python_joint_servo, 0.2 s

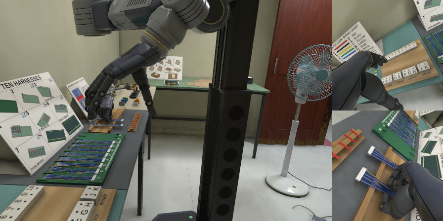R joints 82 62 -116 74 110 -56 -96, 370 -322 5, 0 0 -100, 22 98 0, 9, tips 18 29 106, 18 63 107, 6 44 72, -10 40 64, -21 39 58. L joints -5 85 91 131 -54 -113 -118, 302 380 274, 0 0 -100, -100 0 0, 96, tips 15 12 123, 21 -106 124, 4 -106 125, -13 -107 122, -28 -104 102. Torso joints 657. Base. Camera 308 833 411, -19 -94 -28, -98 19 4
right.servo_j([1.436, 1.075, -2.029, 1.295, 1.916, -0.977, -1.680])
right.gripper.move(0.009)
right.move_thumb(0.018, 0.029, 0.106)
right.move_index(0.018, 0.063, 0.107)
right.move_middle(0.006, 0.044, 0.072)
right.move_ring(-0.010, 0.040, 0.064)
right.move_little(-0.021, 0.039, 0.058)
left.servo_j([-0.093, 1.484, 1.584, 2.281, -0.935, -1.965, -2.059])
left.gripper.move(0.096)
left.move_thumb(0.015, 0.012, 0.123)
left.move_index(0.021, -0.106, 0.124)
left.move_middle(0.004, -0.106, 0.125)
left.move_ring(-0.013, -0.107, 0.122)
left.move_little(-0.028, -0.104, 0.102)
torso.move(0.657)
base.move(0.000, 0.000, 0.000)

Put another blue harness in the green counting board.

right.servo_j([1.437, 1.076, -2.030, 1.297, 1.915, -0.976, -1.679])
right.gripper.move(0.000)
right.move_thumb(0.018, 0.031, 0.105)
right.move_index(0.019, 0.059, 0.106)
right.move_middle(0.006, 0.044, 0.069)
right.move_ring(-0.010, 0.040, 0.061)
right.move_little(-0.021, 0.039, 0.055)
